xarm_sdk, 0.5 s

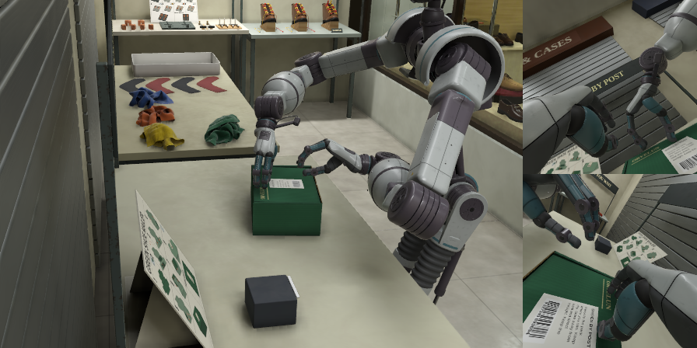R 556 17 141, 4 14 -99, 26 96 14, 62, tips 23 17 153, 30 99 154, 6 99 154. L 436 96 219, 87 -2 -49, -49 0 -87, 16, tips 22 -39 153, 30 -76 155, 6 -76 154. Base. Camera 693 1938 945, -6 -92 -38, -100 5 3
right.set_servo_cartesian([556.5, 16.7, 140.7, 171.8, 0.2, 165.0])
right.set_gripper_position(441)
right.move_thumb(22.7, 17.0, 153.3)
right.move_index(29.7, 99.1, 154.1)
right.move_middle(5.6, 99.1, 154.4)
left.set_servo_cartesian([436.2, 95.8, 219.3, -119.6, -0.5, -90.8])
left.set_gripper_position(116)
left.move_thumb(21.7, -39.4, 153.2)
left.move_index(30.1, -76.3, 154.6)
left.move_middle(5.5, -75.7, 154.3)
base.move(0.0, 0.0, 0.0)

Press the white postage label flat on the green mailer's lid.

right.set_servo_cartesian([553.2, -25.4, 183.5, 171.0, -0.3, 164.8])
right.set_gripper_position(619)
right.move_thumb(23.0, 3.0, 153.5)
right.move_index(29.7, 111.2, 155.2)
right.move_middle(5.5, 111.2, 154.4)
left.set_servo_cartesian([436.7, 95.7, 219.1, -119.6, -0.5, -90.8])
left.set_gripper_position(267)
left.move_thumb(21.6, -27.7, 153.3)
left.move_index(30.2, -88.2, 154.6)
left.move_middle(5.5, -88.9, 154.3)
base.move(0.0, 0.1, 0.0)
